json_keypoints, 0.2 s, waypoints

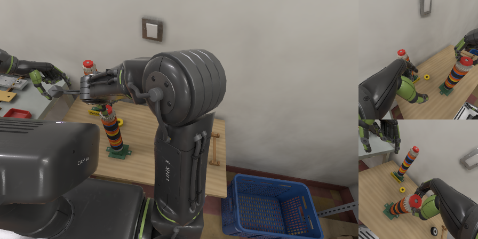R 389 67 332, -1 1 -100, 97 23 0, 33, tips 14 22 124, 24 70 125, 6 69 125, -10 43 56, -22 41 51. L 436 261 337, -17 -47 -87, -94 35 0, 48, tips 15 -4 125, 15 -90 126, 6 -43 74, -10 -41 66, -22 -39 59. Base. Camera -17 -174 868, 61 -3 -79, 11 -99 13
{"right": {"points": [389.8, 65.7, 451.9, 363.5, 61.1, 332.0, 414.7, 73.2, 331.9], "thumb": [14.1, 21.5, 124.4], "index": [23.8, 69.7, 125.3], "middle": [6.2, 68.6, 124.7], "ring": [-10.0, 43.2, 55.7], "little": [-21.7, 41.4, 51.0]}, "left": {"points": [456.9, 317.1, 441.1, 404.6, 272.7, 337.0, 467.9, 249.4, 337.0], "thumb": [14.7, -4.0, 124.6], "index": [14.9, -89.7, 125.8], "middle": [5.7, -43.4, 74.1], "ring": [-10.4, -40.6, 66.5], "little": [-21.7, -39.5, 59.4]}, "base": [0.0, 0.0, 0.000]}

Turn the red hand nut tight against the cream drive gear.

{"right": {"points": [389.4, 65.7, 453.0, 371.0, 71.5, 333.0, 407.6, 63.0, 332.9], "thumb": [18.0, 33.6, 121.4], "index": [22.8, 60.7, 123.3], "middle": [5.9, 65.5, 123.8], "ring": [-10.1, 43.5, 55.5], "little": [-21.4, 41.4, 51.0]}, "left": {"points": [457.3, 317.0, 441.0, 404.9, 272.6, 337.0, 468.2, 249.4, 336.9], "thumb": [14.7, -3.9, 124.7], "index": [14.8, -90.5, 125.6], "middle": [6.2, -43.7, 73.4], "little": [-21.2, -39.5, 59.2]}}
